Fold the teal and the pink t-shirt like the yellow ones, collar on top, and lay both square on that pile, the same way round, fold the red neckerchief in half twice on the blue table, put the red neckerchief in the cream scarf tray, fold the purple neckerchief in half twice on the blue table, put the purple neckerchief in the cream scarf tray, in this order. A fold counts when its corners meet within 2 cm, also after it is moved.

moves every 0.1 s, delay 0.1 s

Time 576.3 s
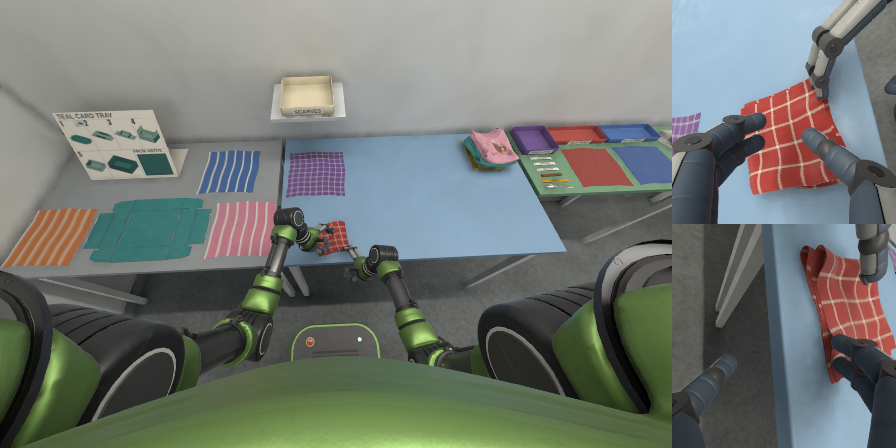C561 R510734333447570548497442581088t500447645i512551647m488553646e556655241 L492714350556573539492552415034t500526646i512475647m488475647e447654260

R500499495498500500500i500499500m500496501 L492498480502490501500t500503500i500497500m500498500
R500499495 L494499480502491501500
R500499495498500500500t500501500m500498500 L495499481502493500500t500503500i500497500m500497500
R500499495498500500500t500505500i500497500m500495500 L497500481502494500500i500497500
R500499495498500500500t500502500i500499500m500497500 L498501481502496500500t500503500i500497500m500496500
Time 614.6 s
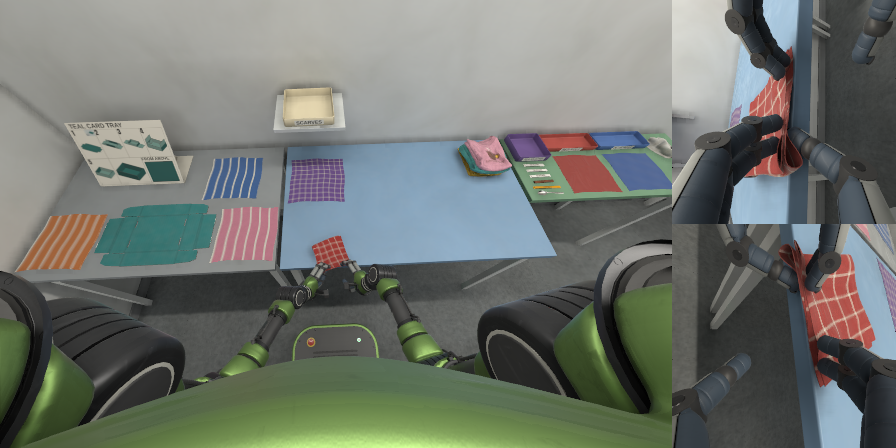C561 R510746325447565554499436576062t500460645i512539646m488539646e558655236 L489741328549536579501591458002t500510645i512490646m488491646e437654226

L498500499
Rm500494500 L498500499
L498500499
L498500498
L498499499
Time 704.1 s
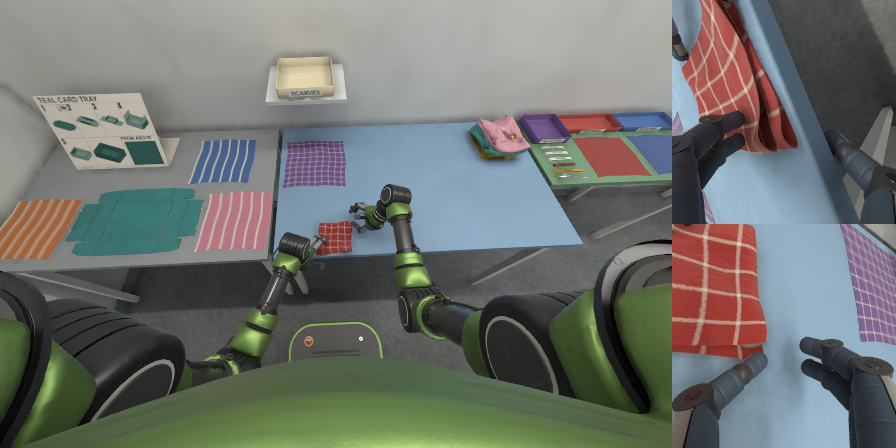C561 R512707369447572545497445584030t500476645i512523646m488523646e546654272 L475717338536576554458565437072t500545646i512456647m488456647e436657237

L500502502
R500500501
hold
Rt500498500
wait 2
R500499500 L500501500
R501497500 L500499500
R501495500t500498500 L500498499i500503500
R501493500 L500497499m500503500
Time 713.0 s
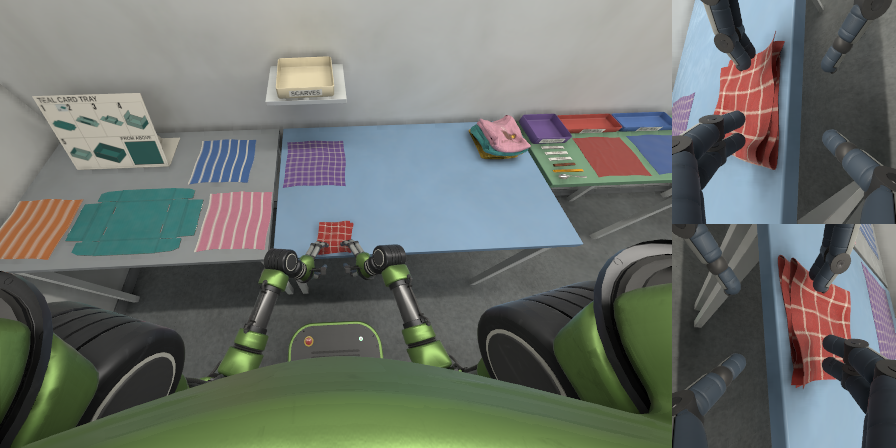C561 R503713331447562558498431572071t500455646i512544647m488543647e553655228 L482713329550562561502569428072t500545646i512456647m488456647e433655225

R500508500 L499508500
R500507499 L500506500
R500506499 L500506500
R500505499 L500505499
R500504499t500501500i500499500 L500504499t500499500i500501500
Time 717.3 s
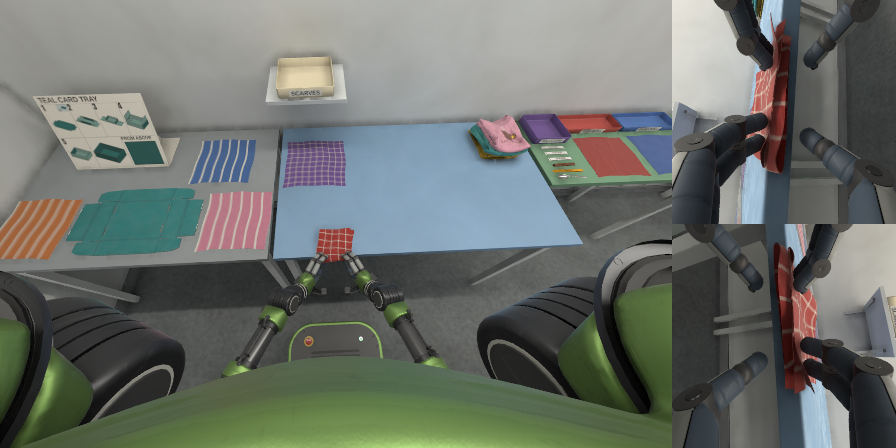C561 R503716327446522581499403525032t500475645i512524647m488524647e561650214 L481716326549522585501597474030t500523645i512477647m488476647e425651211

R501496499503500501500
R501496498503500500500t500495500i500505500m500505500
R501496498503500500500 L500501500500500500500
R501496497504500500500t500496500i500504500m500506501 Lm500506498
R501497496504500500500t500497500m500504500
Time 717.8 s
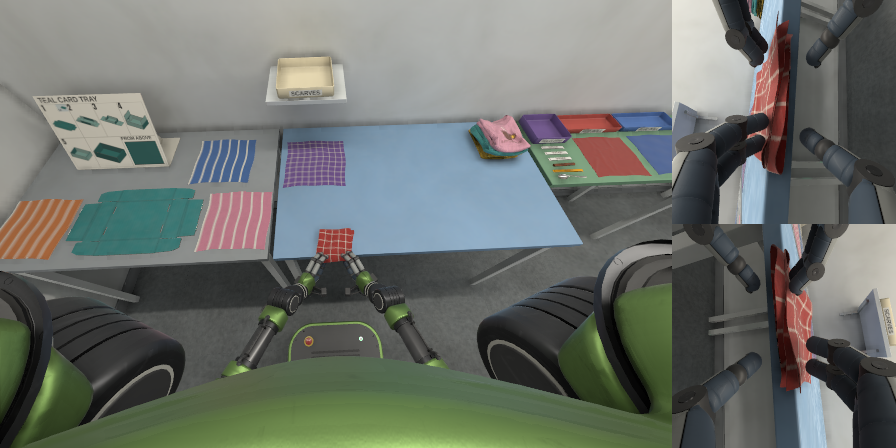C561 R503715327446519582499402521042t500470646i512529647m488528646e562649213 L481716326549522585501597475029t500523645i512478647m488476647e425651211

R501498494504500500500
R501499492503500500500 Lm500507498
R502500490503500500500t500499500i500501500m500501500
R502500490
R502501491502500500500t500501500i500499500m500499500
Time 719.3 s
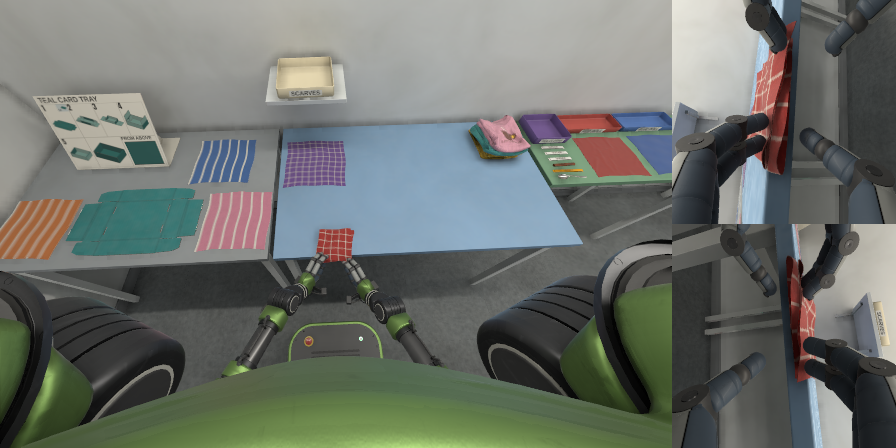C561 R504719321446515583499401517036t500474645i512526646m488526646e565648211 L481716326549522585501597475029t500523645i512478647m488477647e425651211

R500506500t500499500i500501500
R500505500 Lm500508498
hold
hold
Lm500509498
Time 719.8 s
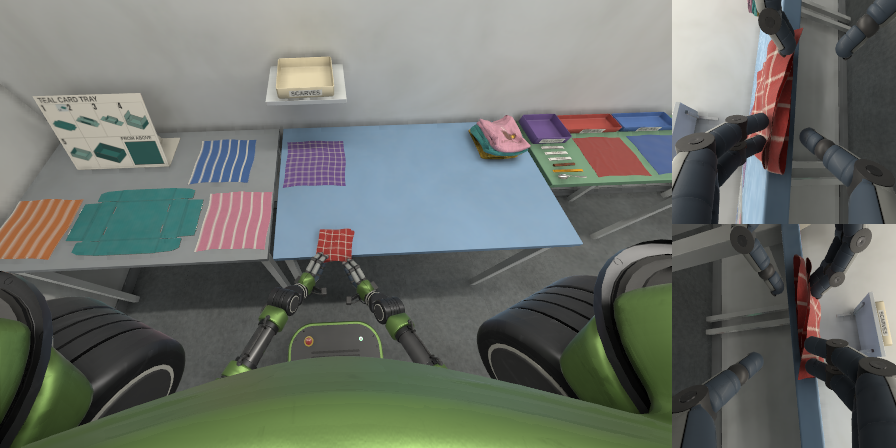C561 R504721321446515583499401517038t500472645i512527647m488527647e564649212 L481716326549522585501597475029t500523645i512478647m488477647e425651211

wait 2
R500499500
R500497500
R500494500t500499500i500501500m500501500
R500492500
R500491501t500498500 L500501499500500500500t500503500i500497500m500506499
R500491501t500499500i500501500m500501500 L500500499
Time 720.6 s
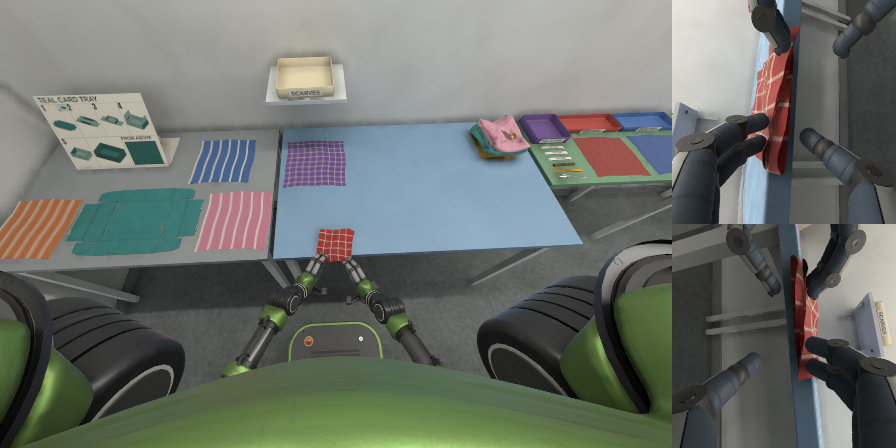C561 R504719321446515583499402517040t500471645i512528647m488528647e564648212 L481716327549521585501597475029t500523645i512478647m488477647e425651211

R500491502t500498500i500502500m500502500 L500499498501500500500t500505500i500495500m500502499
R500492502t500498500 L500498498i500496500m500501499
R499492503t500496500i500504500m500504500 L500496498502500500500t500506500i500494500m500496499
R499492504499500500500 L500495498502500500500m500495499
R498493505t500495500i500505500m500505500 L500494498502500500500t500506500i500494500m500490500
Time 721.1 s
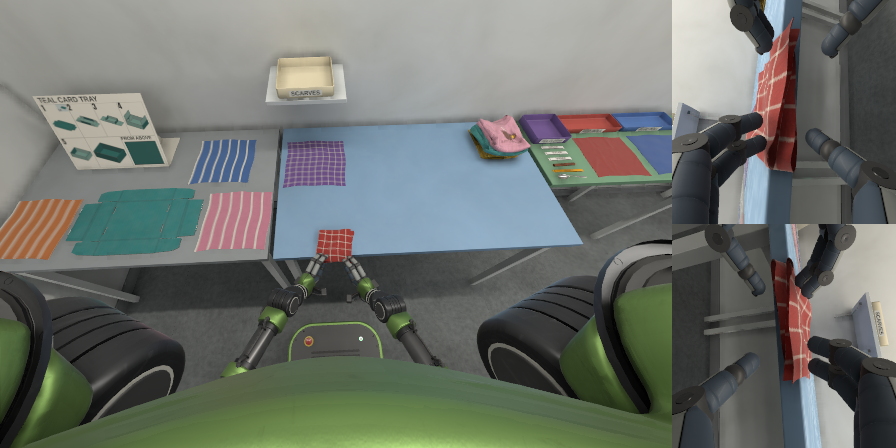C561 R504716322446515583499402517046t500468645i512531647m488531647e565648210 L481716326549520585501597476039t500530645i512471647m488476646e424650211

R498493507498500500500t500497500 L500495498502500500500m500491501
R497494508t500496500i500504500m500504500 L500495498502500500500t500505500i500494500m500491501
R497495508498500500500 L500496498502500500500t500504500
R498496506 Li500497500
L500498499501500500500m500498500
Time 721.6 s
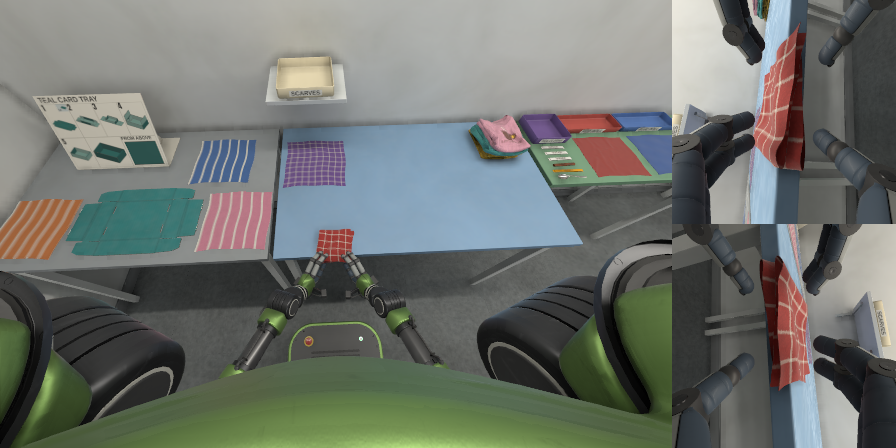C561 R503714325446517582499402520055t500463645i512535647m488535647e564648211 L481714325549518585501598479055t500537645i512464647m488465647e423650210

Rm500501500
hold
hold
R503500499500499500500
R505500498500497500500t500499500i500501500m500501500
R508501496500495500500
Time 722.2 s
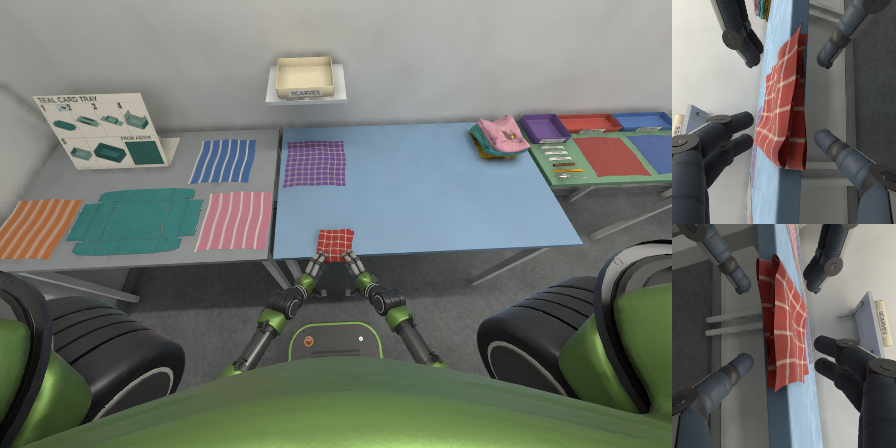C561 R503713325445517582499402520056t500463645i512536647m488536647e563649212 L481713325549518586501598479056t500537645i512464647m488464647e423650209

R509500495500493500500
R511500495500493500500i500501500
R512500495500492500500t500499500i500501500m500501500
R513500496500491500500
R514500496500490500500t500499500i500502500m500502500
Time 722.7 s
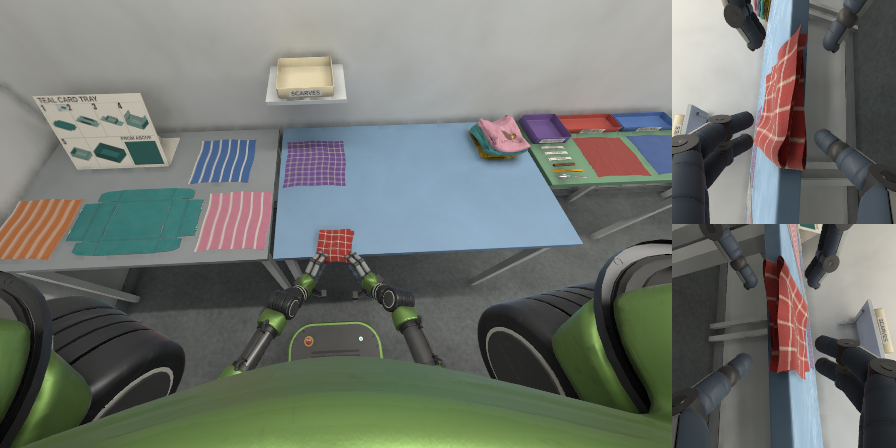C561 R507713323438518577497402520058t500462645i512537647m488537647e557648209 L481713325549518586501598479056t500537645i512464647m488464647e423650209

R515499497500489500500t500499500
R516499497500488500500t500498500i500502500m500502500
R517500498500487500500
R517501499499486500500t500498500i500502500m500502500
R512501499t500498500i500502500m500502500
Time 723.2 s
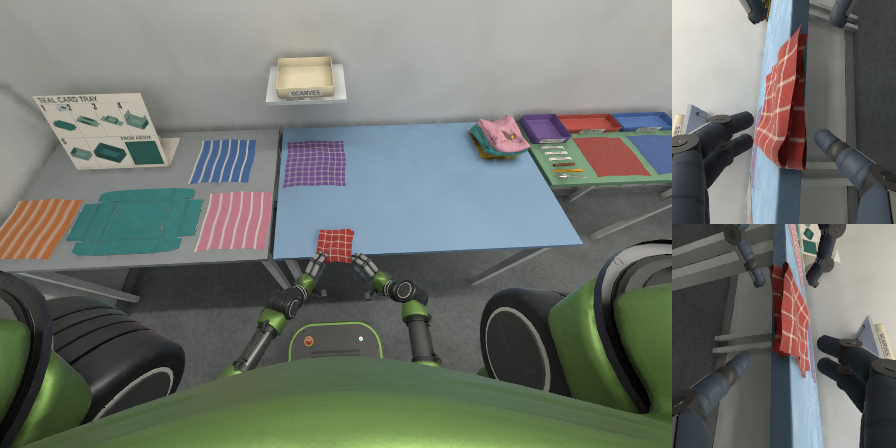C561 R513713322427518566494402520062t500460645i512539647m488539647e545649210 L481713325549518586501598479056t500537645i512464647m488464647e423650209

R507500499
R503500499500497500500
hold
hold
hold
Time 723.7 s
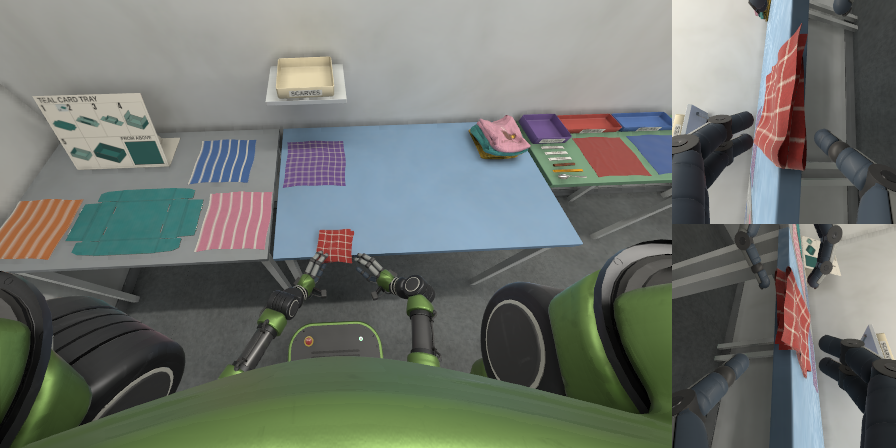C561 R515714322423518561492402520065t500458645i512540647m488540647e541651215 L481713325549518586501598479056t500537645i512464647m488464647e423650209

hold
R500498500499501500500t500501500i500499500m500499500 L500499501497500500500
R501497499 L500499502494500500500
L500499503493500500500
hold
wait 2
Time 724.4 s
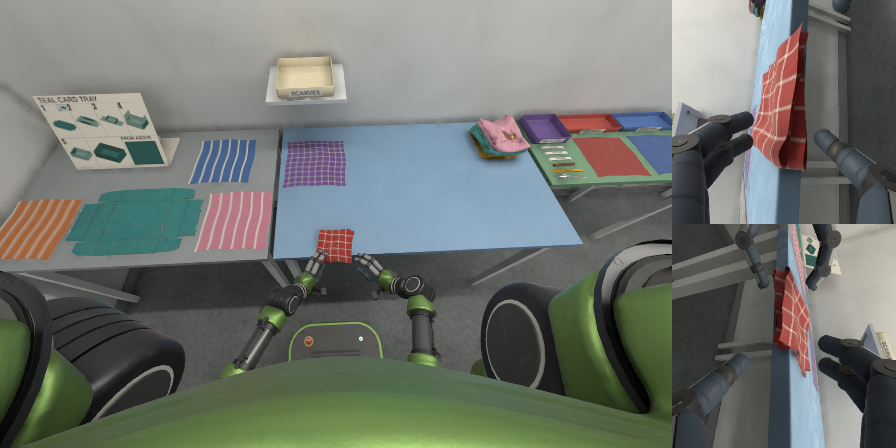C561 R516713321423519561492402521064t500459645i512540647m488540647e541651214 L481713326549523584501596474056t500537645i512464647m488464647e424650210

hold
hold
R497499499500504500500 L500499500497500500500
R495499499500507500500t500501500 L500499501494500500500t500499500i500501500m500501500
R493499498501510500500i500499500m500499500 L500499503491500499500
R493498498501511500500 L500499503489500499500
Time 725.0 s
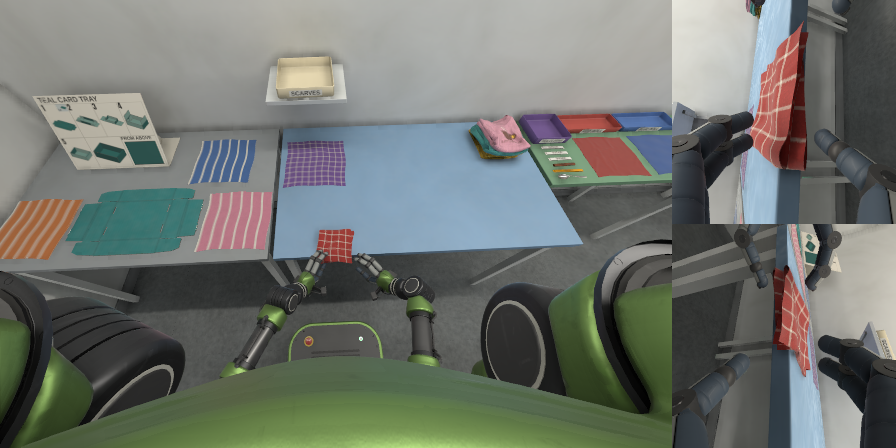C561 R515713321425519563493402521063t500459645i512540647m488540647e541650212 L481713326549525584501596471056t500537645i512464647m488464647e425650210

R493498498501511500500t500504500i500496500m500496500 L500499504488500499500t500496500i500503500m500503500
R494497498501511500500t500501500i500499500m500499500 L500499503487501500500t500499500i500501500m500501500
R496497497500511500500t500506500i500496500m500496500 L500499503487501500500t500496499i500504499m500504499
R498495497499511500500t500501500i500499500m500499500 L500499503488500500500t500499500i500501500m500501500
R499493497498509500500 L500500504490500499500t500500501
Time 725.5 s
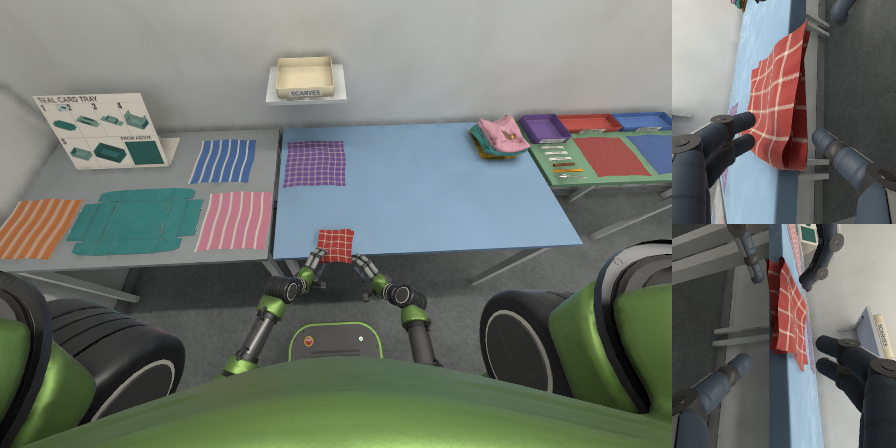C561 R513712321435519573496402521058t500462645i512537647m488537647e547647206 L481714327549538578501590456052t500535645i512466647m488466647e428652213

R501491496496508500500t500501500i500499500m500499500 L500501503492500500500t500500501
R502489495495507500500t500501500 L500503502
R503487494493506500500t500501500 L500504502t500498500i500501500m500501500
R503485494491505500500t500505499i500496499m500496499 L500506501500500500500t500500499
R503484494490503499500t500502500i500497500m500497500 L500507501t500499500
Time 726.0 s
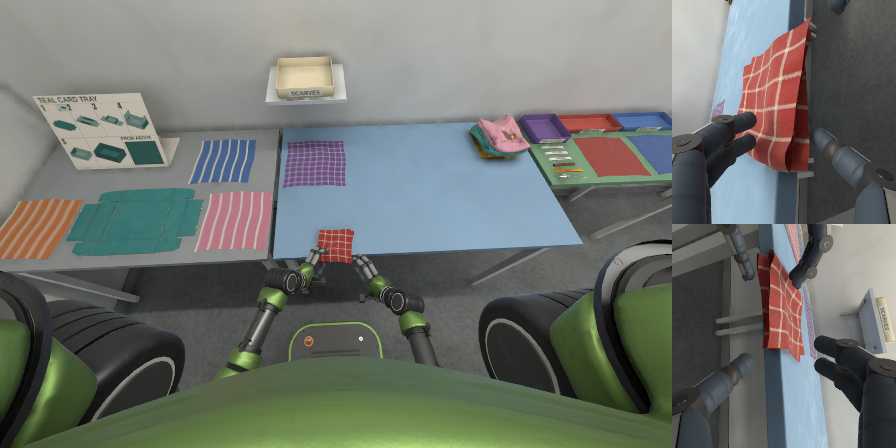C561 R513709320443523579498404526055t500464645i512536647m488536647e553645202 L481714328549545574501585447050t500534646i512467647m488467647e429653216

R503485496488503499500t500505499i500496499m500496499 L500507501
R502486498487502499500t500501500i500498500m500497500 L500507501501500500500
R501486503486502499500t500505500i500497500m500496500
R500486507485501499500t500501501
R500486514484500500500t500504500i500497500m500497500 Lm500501500
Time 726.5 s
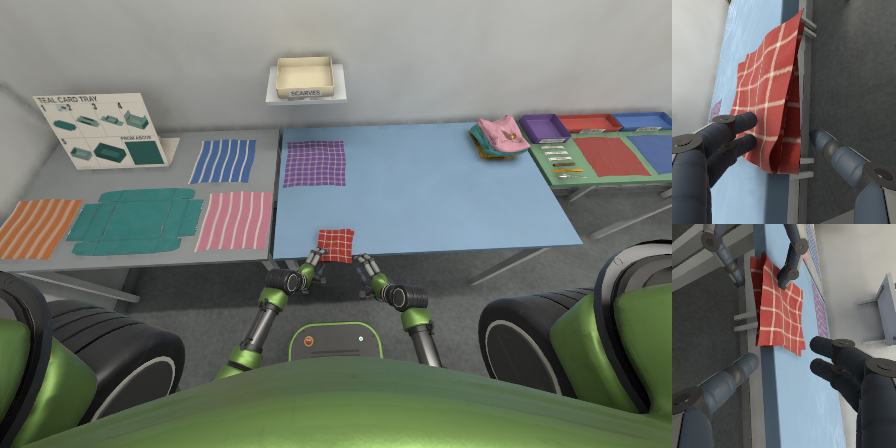C561 R514704318447535577499409541046t500468645i512532646m488531646e554644201 L481717329549544575501585448049t500533646i512467647m488467647e430653217

R499487520484500500500t500501500
R499487525484500500500t500503500i500498500m500498500
R498489528484500500500t500508498i500494499m500494499
R499490529484500499500t500501500i500499500m500499500 Lm500502500
R499493530485499499500t500505499i500495499m500495499
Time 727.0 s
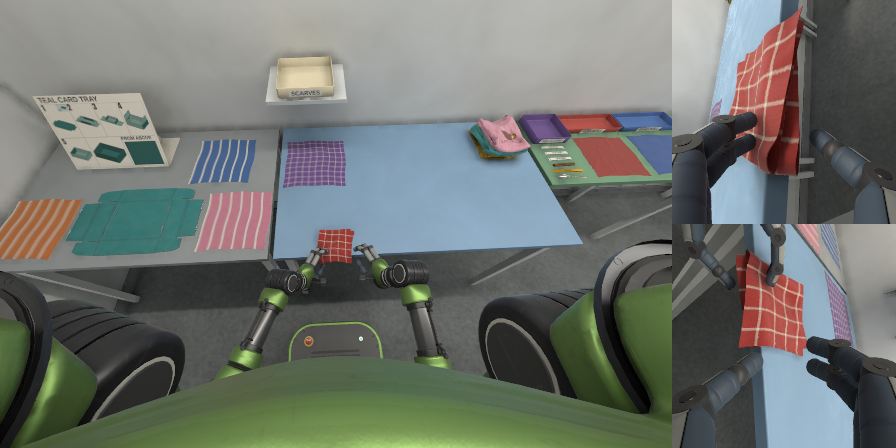C561 R514699325447551568499420559038t500473645i512528646m488527646e551650212 L481717329549544575501586448049t500533646i512467647m488467647e430653217

R498495529485499499500t500498502i500499501m500500501
R496497529486499500500t500503500i500498500m500498500
R492500529487500500500t500498501i500500501m500500501
R489502530488500500500t500499500i500501500 Lm500503500
R486505530489500500500t500499500i500499500
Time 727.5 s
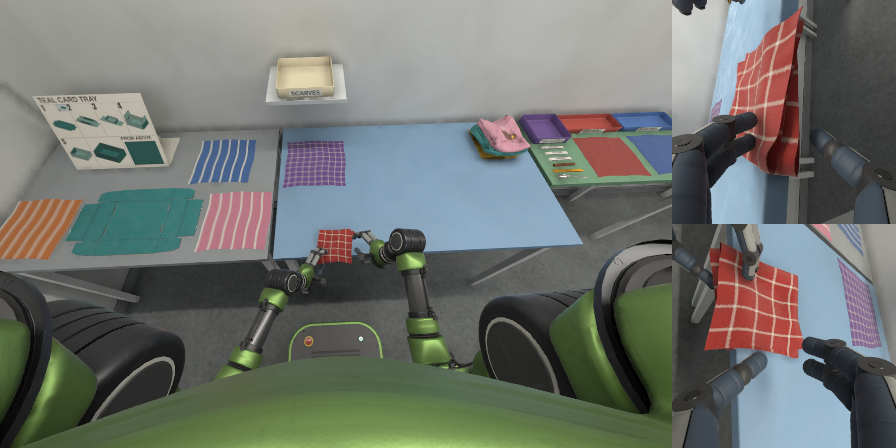C561 R513698336447564556498433574032t500476645i512525646m488525646e549656232 L481717328549544575501586448049t500533646i512467647m488467647e430653216

R485506529490500500500i500501500 L500500499
R485507527492500500500t500504499i500497499m500497499
R487507524493500500500t500501500i500498500m500498500
R490507519495500500500t500504499i500497499m500496499
R493506515496500500500t500499501i500499501m500500501
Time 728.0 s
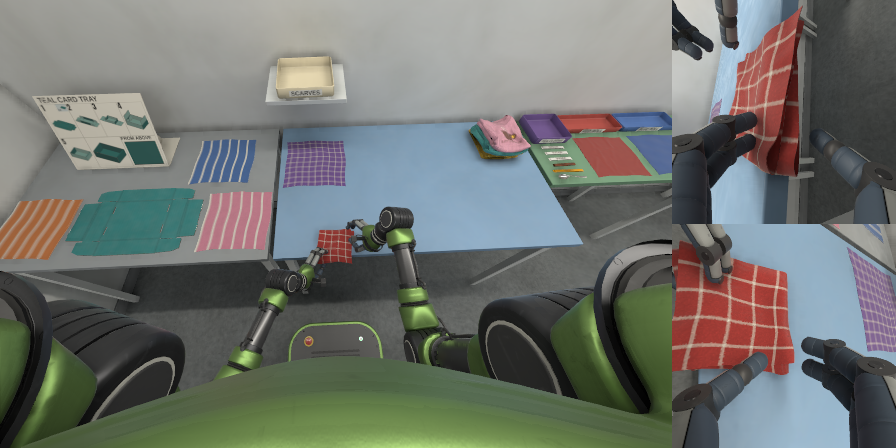C561 R507700347447570547498443582030t500477645i512524646m488523646e548657250 L481717328549544575501586448049t500533646i512467647m488467647e430653216

R496506511 Lm500504500
R498506508m500501500 Lm500504499
R499507506
R500507504
R500507502
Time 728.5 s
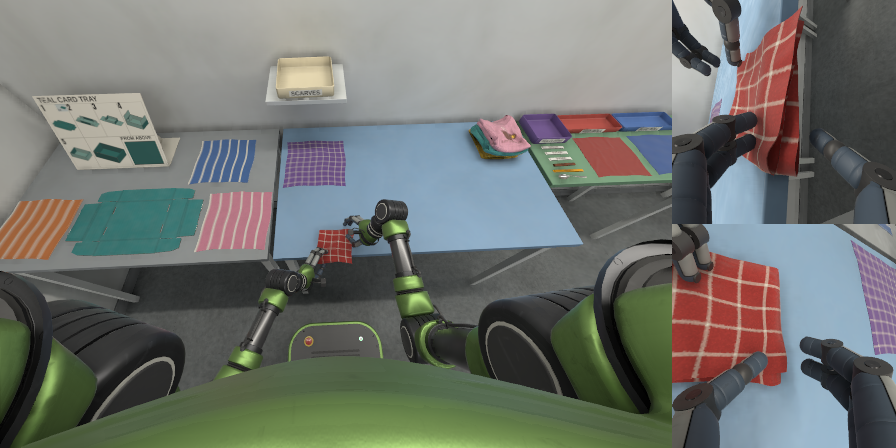C561 R506703352447572545498446584030t500476646i512523647m488523647e547657257 L481717328549544575501586448048t500533646i512467647m488467647e430653216

R500506501
R500504500 Lm500504500
Lm500505500
hold
hold
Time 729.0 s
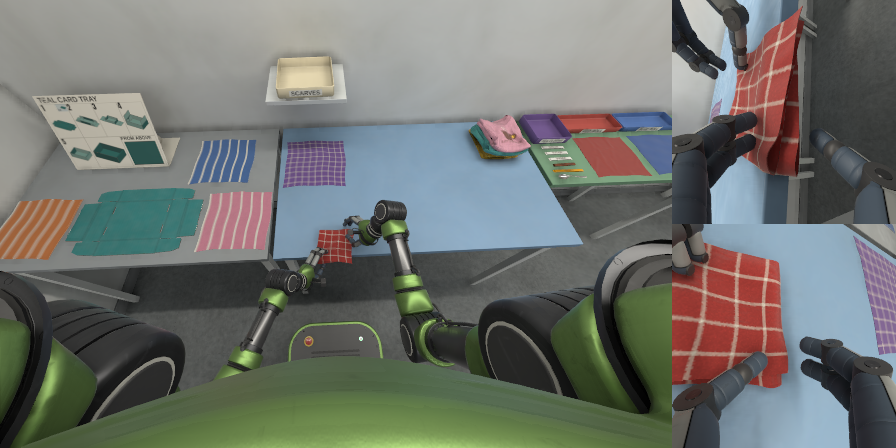C561 R505705353447572545498446584030t500476646i512523647m488523646e547657257 L481717328549544575501586448048t500533646i512467647m488467647e430653216

R501500500
R501501501 Lm500505499
hold
R501501502
R500500502
R500499503
R500499503
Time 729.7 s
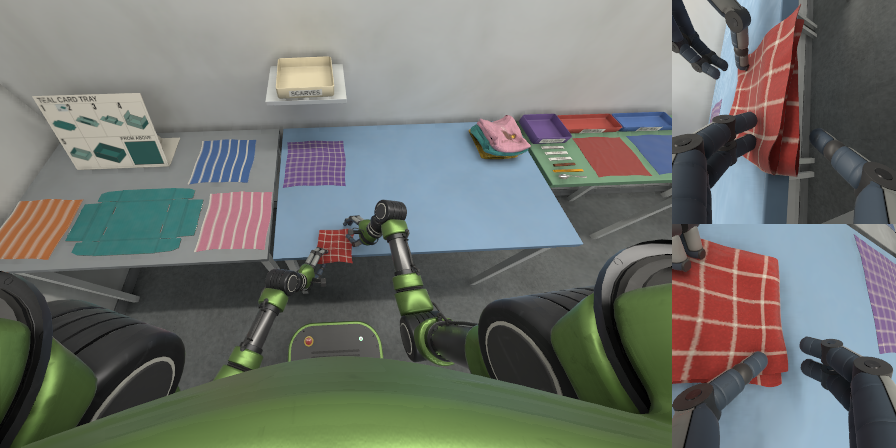C561 R506706354447572545498446584030t500476646i512523647m488523646e547657258 L481717328549544575501586448048t500533646i512467647m488467647e430653216

R500499503
R500499503
R500499503
R500499503
R500500502
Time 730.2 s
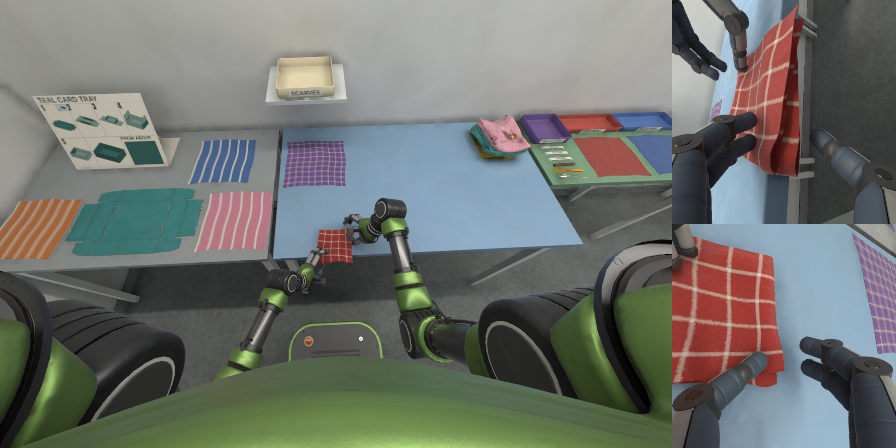C561 R506706355447572545498446584030t500476646i512523647m488523646e546656259 L481717328549544575501586448048t500533646i512467647m488467647e430653216

R500500503
R500500503
R500499503 Lm500506500
R500499503
R500499504
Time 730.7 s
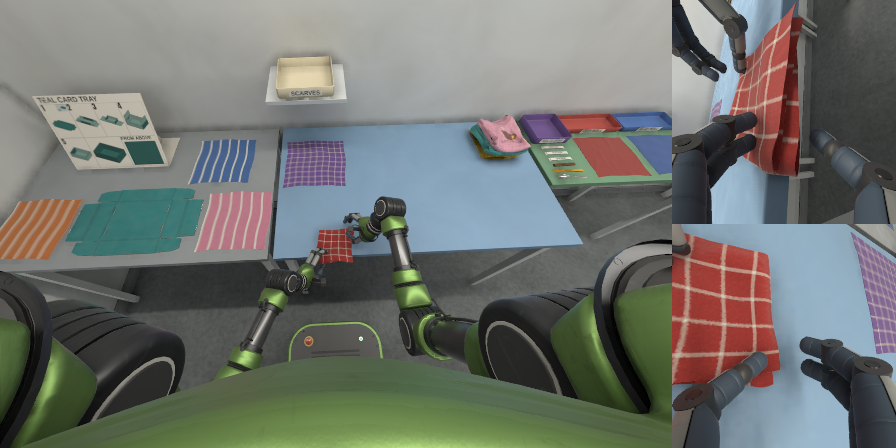C561 R506706357447572545498446584030t500476646i512523647m488523646e546656261 L481717328549544575501586448048t500533646i512467647m488467647e430653216

R500499504 Lm500506499
R500499504
R500500504
R500500504
R500500504
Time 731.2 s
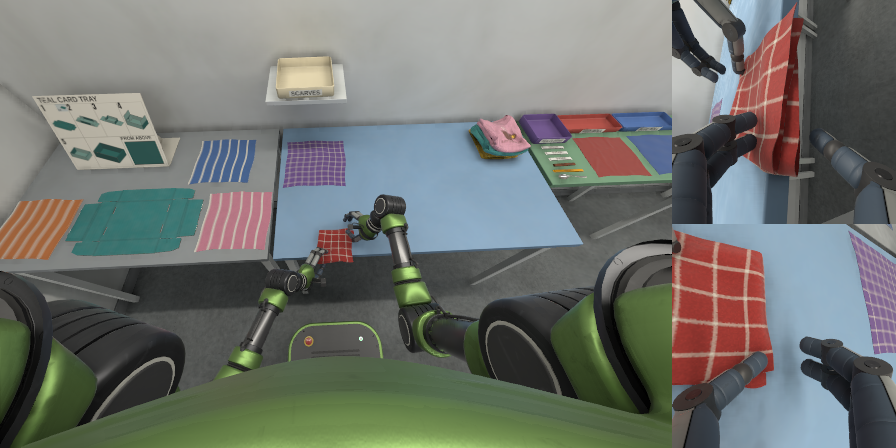C561 R506706358447572545498446584030t500476646i512523647m488523646e546656263 L481717328549544575501586449048t500533646i512467647m488468647e430653216

R500499504
R500499503
R500499502
R500499501
hold
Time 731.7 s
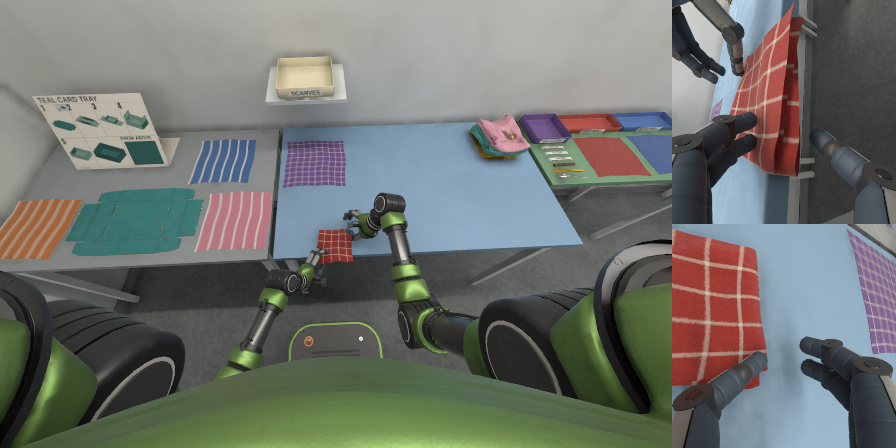C561 R506706360447572545498446584030t500476646i512523647m488523646e546656264 L481717328549544575501586449048t500533646i512467647m488468647e430653216

hold
R500497500
R500495500
R500494500
R500493500
R500494500
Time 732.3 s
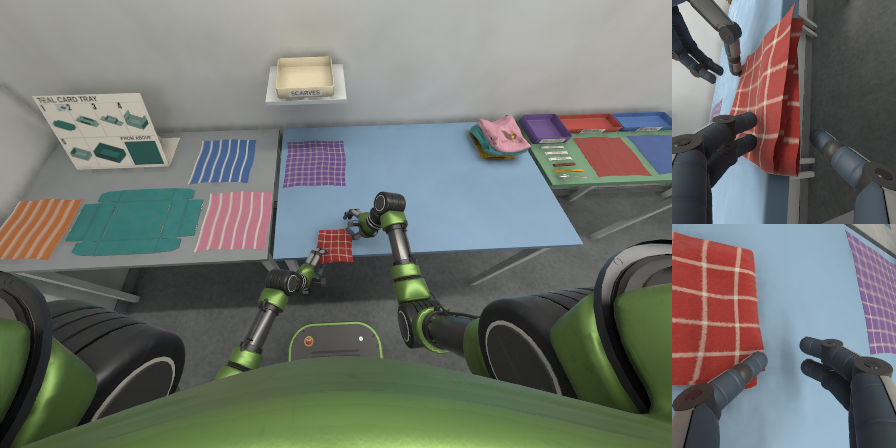C561 R506705360447572545498446584030t500476646i512523647m488523646e546656265 L481717328549544575501586449048t500533646i512467647m488468647e430653216

R500494499
hold
R500497497
R501499494
R501499491
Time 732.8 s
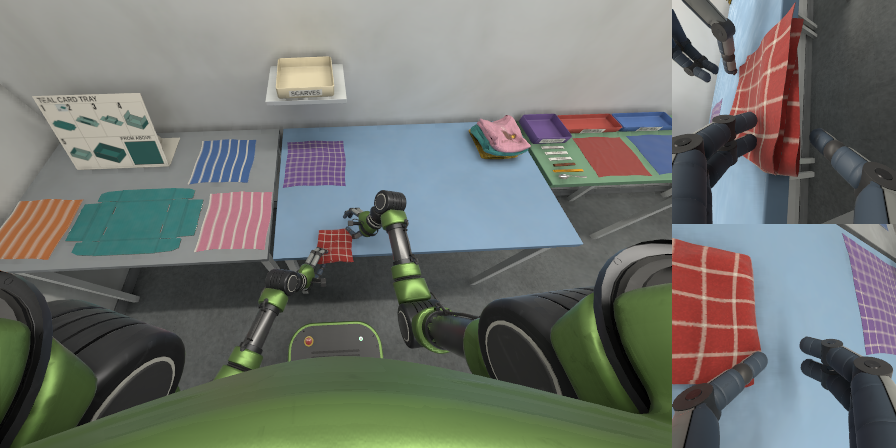C561 R506703360447572545498446584030t500476646i512523647m488523646e546656264 L481717328549544575501586449048t500533646i512467647m488468647e430653216

R501499489
R501499489 Lm500505499
R501500489
R501501491 Lm500505498
R500502493
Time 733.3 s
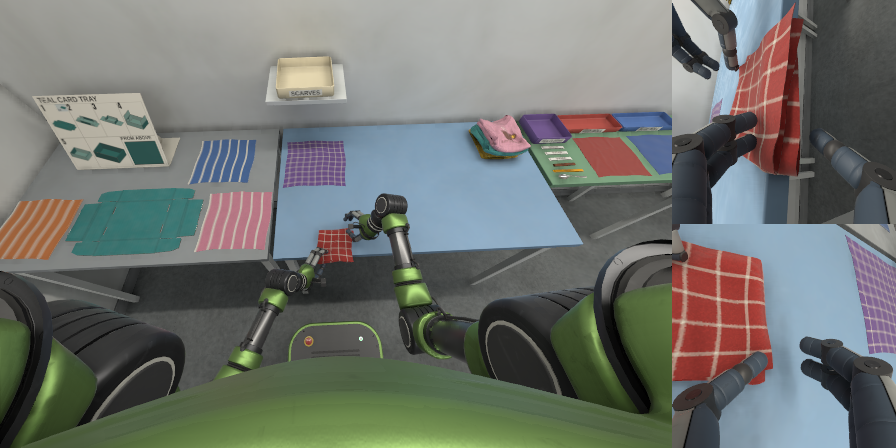C561 R506703357447572545498446584030t500476646i512523647m488523646e546656261 L481717328549544575501586449048t500533646i512467647m488468647e430653216

R500503494
R500502495 Lm500505499
hold
Lm500505500
hold
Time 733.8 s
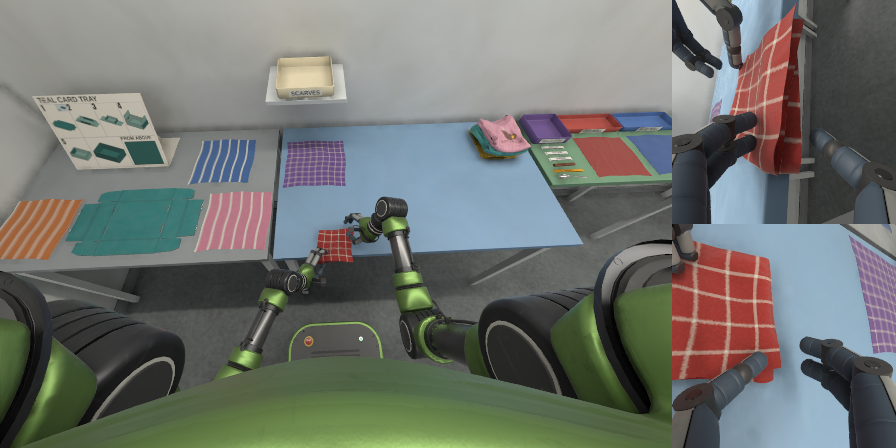C561 R506704355447572545498446584030t500476646i512523647m488523646e547656259 L481717328549544575501586448048t500533646i512467647m488468646e430653216

hold
R499500496
R497500492 Lm500505500
R496500489
R496499488
R496499489
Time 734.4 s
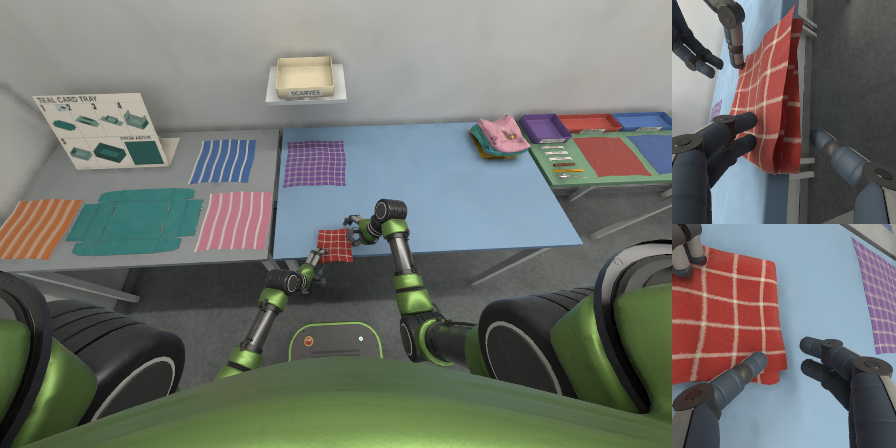C561 R505704353447572545498446584030t500476646i512523647m488523646e547657258 L481717328549544575501586448048t500533646i512467647m488468646e430653216

R497500489
R497501491
R498501492
R498501493
R499502494
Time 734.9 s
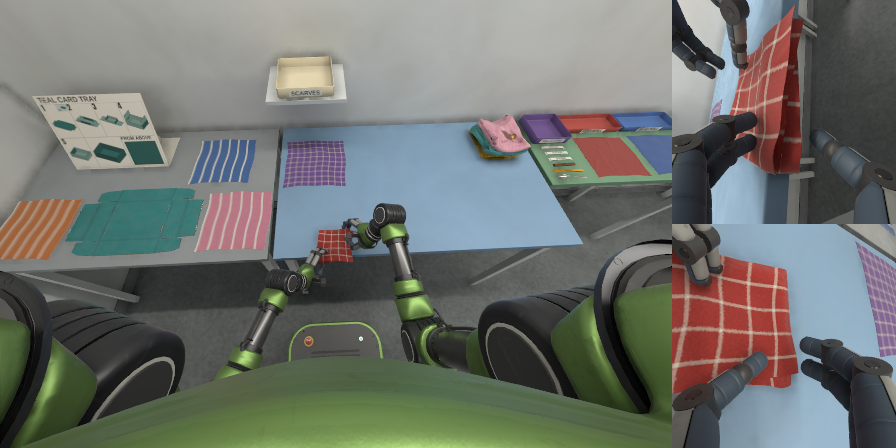C561 R504704349447572545498446584030t500476646i512523647m488523646e547657254 L481717328549544575501586449048t500533646i512467647m488468647e430653216

R500503495
R500505496
R500506497
R500506498
R500504498
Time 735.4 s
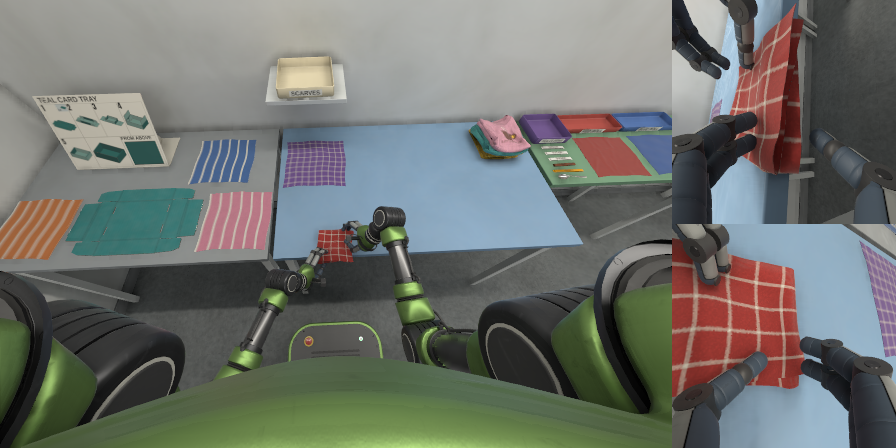C561 R504706348447572545498446584030t500476646i512523647m488523646e547657253 L481717328549544575501586449048t500533646i512467647m488468647e430653216

R500502497 L500501498
R500501496 L500501497
R500501495
R501501495t500497501 L500500496500500500500
R501501494 L500500496
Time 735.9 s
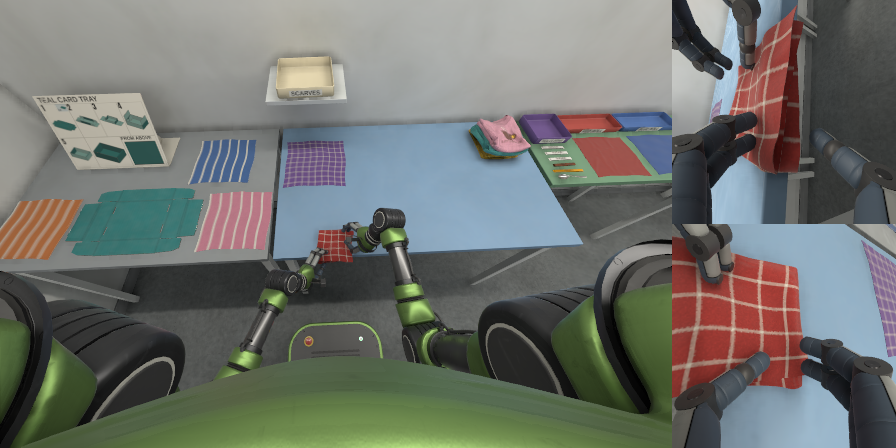C561 R504707347447572545498446584028t500478645i512523647m488523646e547657252 L481717328549544575501586449049t500533646i512467647m488467647e430653216

R501500494t500496501 L500500495
R500500493t500495501 L501500495501500500500i500501500m500507499
R500500493 L501501495
R500501494t500495501 L501501495
R500501494t500495501 L500501496
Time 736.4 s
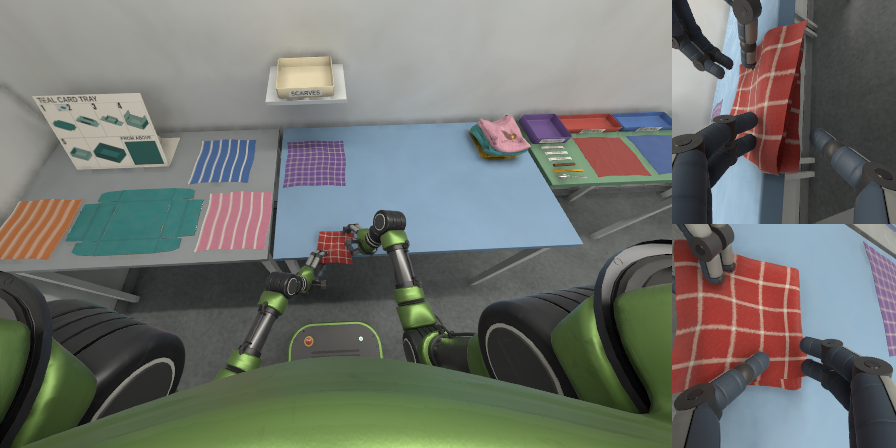C561 R504707345447572545498446584028t500478645i512523647m488523646e548657250 L481717326549543575501586449048t500533646i512468647m488467647e429652215

R500501494t500494501 L500501496
R500501494 L500500496
R500501494 L500500496m500507499
R500501494t500494501 L500501496500500500500
R501501494 L500501496
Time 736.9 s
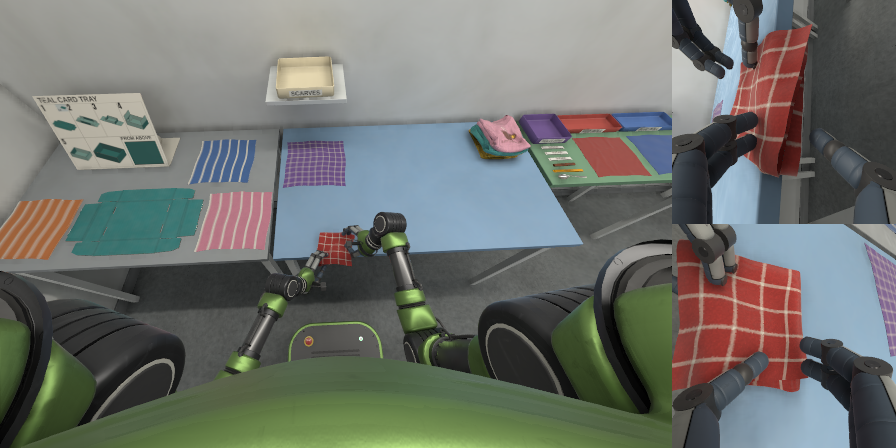C561 R504706343447572545498446584029t500477645i512523647m488523646e548657248 L481717325549543576501586450048t500533646i512468647m488468647e428652214

R502499495
R504496496t500494501
R505493496
R506491496
R507490496
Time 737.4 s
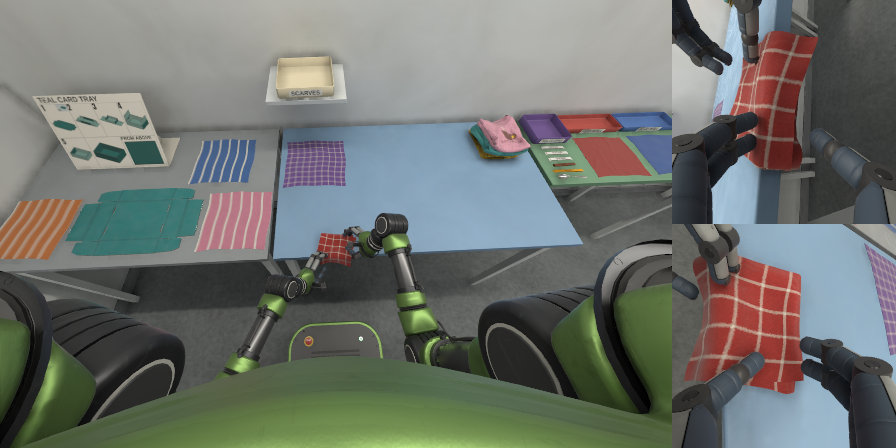C561 R505705342447572545498446584034t500472646i512523647m488523646e548657247 L481717325549543576501587450048t500533646i512468647m488468647e428652213

R507489496t500503500
R507489496t500505500
R507489496
R507490497t500503499
R506491497 Lm500507498
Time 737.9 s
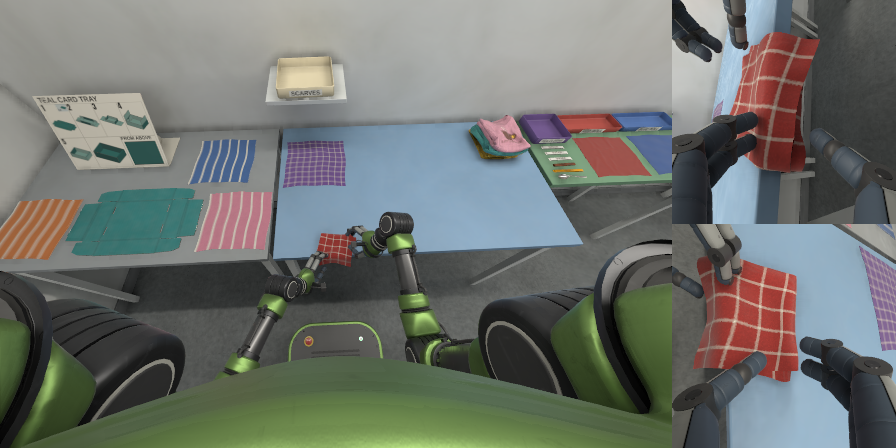C561 R508701341447572545498446584031t500475646i512523647m488523646e548657245 L481717325549543576501587450048t500533646i512468647m488468647e428652213

R504493497
hold
R501498499
hold
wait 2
Lm500507499
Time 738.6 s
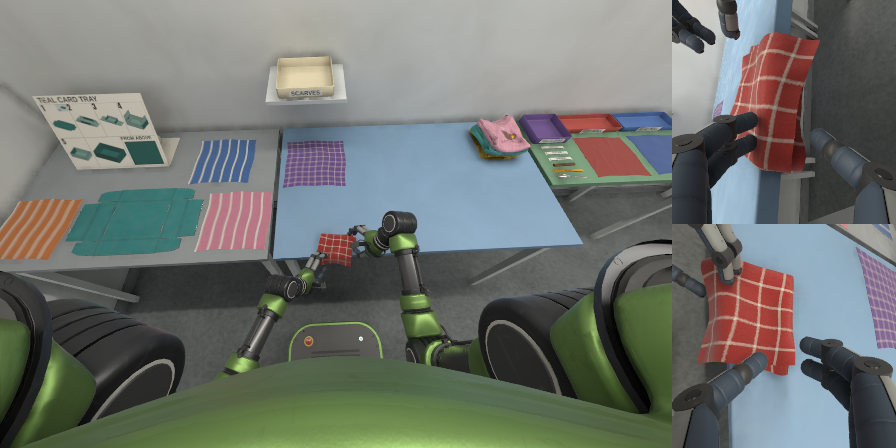C561 R509699340447572545498446584030t500476645i512523647m488523646e548657244 L481717325549543576501587450048t500533646i512468647m488468646e428652213

R502499498501498500500
R505499496503496500500
R508498494505493501500
R510498493507491501500 Lm500506500
R511497492508490502500
R512498491509489502500
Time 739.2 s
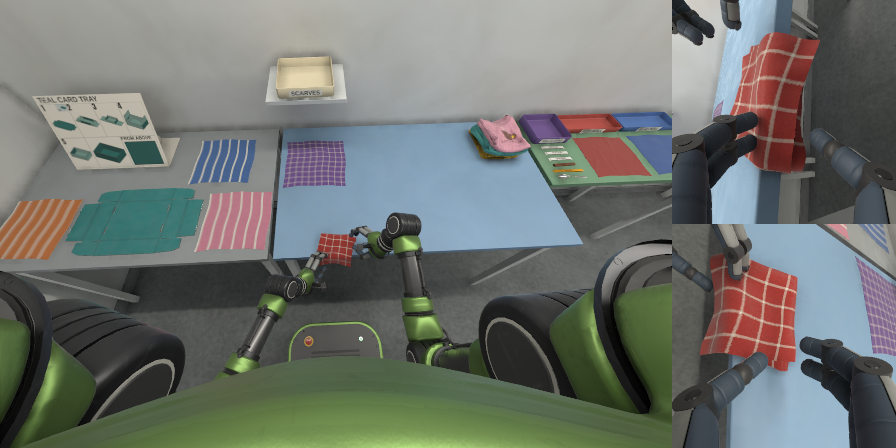C561 R512699338443569545492442581030t500476645i512523647m488523646e548657243 L481717325549543576501587450048t500533646i512468647m488468646e428652213

R512498491509489502500
R512499491509488501500
R512499490509488501500
R511499490509487502500
R511499490509487502500
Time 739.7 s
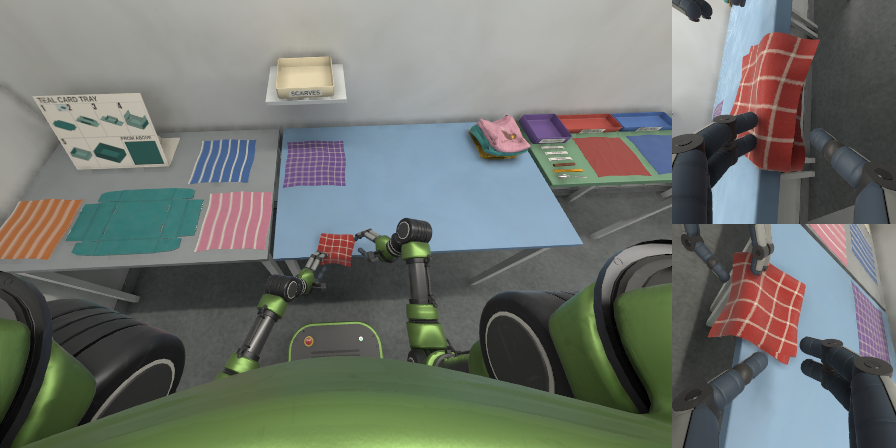C561 R516698335435563543482432571030t500476645i512523647m488523646e548657238 L481717325549543576501587450048t500533646i512468647m488468647e428652213

R510499490510486503500
R509500489510486503500t500499500
R507500489510485503500
R506501488509485504500t500497500i500502499m500502500
R505502488509484504500i500502499
